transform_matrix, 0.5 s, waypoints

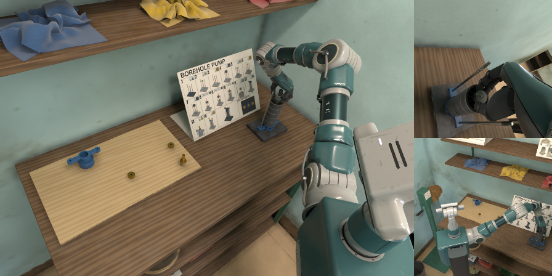R 125 -730 185, 0 0 -100, -100 -4 0, 18, tips 13 30 124, 24 62 125, 6 64 125, -10 40 61, -21 40 55. Base. Camera 340 259 886, 4 -69 -72, -98 -18 12
matrix: 0.036 -0.999 0.002 0.125 -0.999 -0.036 -0.004 -0.730 0.004 -0.002 -1.000 0.185; gripper: 0.018; thumb: 0.013 0.030 0.124; index: 0.024 0.062 0.125; middle: 0.006 0.064 0.125; ring: -0.010 0.040 0.061; little: -0.021 0.040 0.055
base: 0.000 0.000 0.000

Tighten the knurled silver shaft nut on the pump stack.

matrix: -0.586 -0.810 0.003 0.123 -0.810 0.586 -0.002 -0.731 0.000 -0.003 -1.000 0.183; gripper: 0.003; thumb: 0.021 0.062 0.109; index: 0.022 0.050 0.121; middle: 0.006 0.049 0.117; ring: -0.010 0.041 0.057; little: -0.021 0.041 0.052
base: 0.000 0.001 0.000
